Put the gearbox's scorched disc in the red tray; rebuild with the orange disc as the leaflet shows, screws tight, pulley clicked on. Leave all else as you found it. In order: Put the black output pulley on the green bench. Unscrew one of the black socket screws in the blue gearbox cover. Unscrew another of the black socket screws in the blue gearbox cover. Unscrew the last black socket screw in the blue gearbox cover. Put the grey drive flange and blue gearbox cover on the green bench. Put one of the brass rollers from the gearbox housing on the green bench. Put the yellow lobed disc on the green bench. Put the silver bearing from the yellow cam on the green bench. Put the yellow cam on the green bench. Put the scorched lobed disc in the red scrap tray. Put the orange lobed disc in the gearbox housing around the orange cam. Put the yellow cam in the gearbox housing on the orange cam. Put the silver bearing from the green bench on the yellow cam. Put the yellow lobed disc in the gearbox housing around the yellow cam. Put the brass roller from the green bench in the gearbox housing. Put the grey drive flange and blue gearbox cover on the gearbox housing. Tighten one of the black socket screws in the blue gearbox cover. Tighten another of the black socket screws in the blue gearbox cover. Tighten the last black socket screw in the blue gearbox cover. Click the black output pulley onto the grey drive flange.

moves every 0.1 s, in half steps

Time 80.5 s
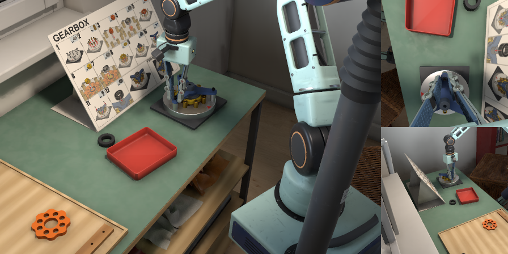C539 R500703537500600500407500537018e556589485

hold
R500490500
R500480500500504500500
R500478502500528500500
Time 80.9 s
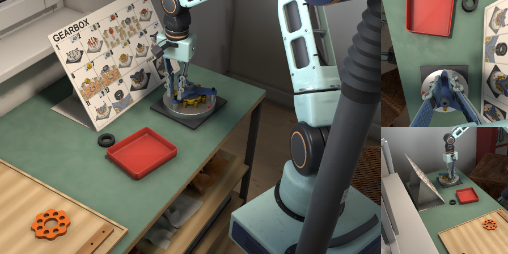C539 R500701537500600500409500540018e556588485

R500482502500554500500
R500480508500582500500e489492488
R501478514500598500500
R503484522498606500500
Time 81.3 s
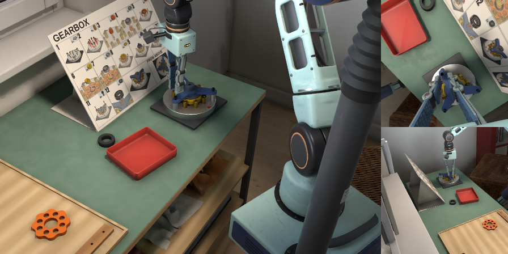C539 R500696539500600500451500587018e554586482

R501488524498608500500
R501492526500608500500
R503494526500608498500
R503496528500608500500
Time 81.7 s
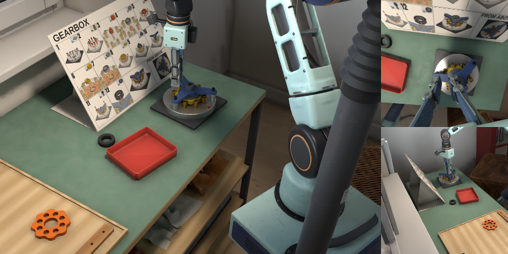C539 R500695544500600500521500598018e548587481

R503498528500608500500
R503500528500608500500
R503500528500608500500
R503500528500608500500
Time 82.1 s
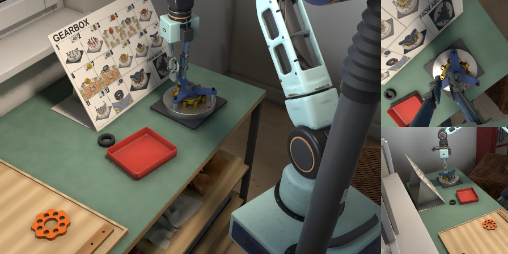C539 R501694551500600500591500542018e543589481

R503500528500608500500
R503500528500606500500
R503500528500606500500
R503500528500608500500
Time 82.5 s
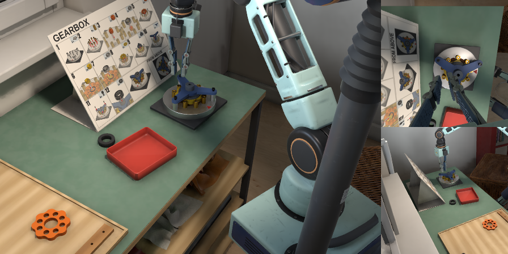C539 R502694557500600500592500462018e538593482

R503502528500608500500
R503504528500608500500
R503506528500608500500
R503510528500608500500
